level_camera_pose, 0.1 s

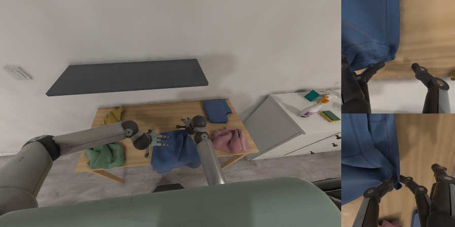R 112 701 397, -13 93 35, -8 -36 93, 0, tips 0 -10 146, 23 78 145, 0 6 148, -23 87 142. L -112 680 327, 7 87 49, -98 -2 18, 59, tips 0 39 145, 23 -103 129, 0 -37 146, -23 -99 133. Base. Head -6 52. Camera 768, 0 79 61, 100 0 0
R528675349487593535492464593000t500500500i500500500m500500500r500500500 L472670332507587549402498518059t500500500i500500500m500500500r500500500 B500500500 E500500

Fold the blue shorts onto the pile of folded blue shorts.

Rt500528483i500501500m500458469r500502499 L475672331508587549401502512060r500497497 E500499
